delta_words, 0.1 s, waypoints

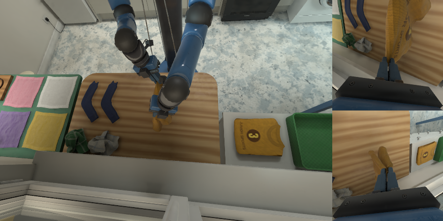R -107 587 343, 33 93 -17, 94 -34 -7, 8. L -109 587 186, -41 91 -2, 91 41 -7, 8. Base. Camera 1028, -11 94 32, 99 12 0

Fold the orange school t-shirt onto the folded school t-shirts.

R up 1 tipaway 0 close 1 L right 0 tipaway 0 open 1 B500500500
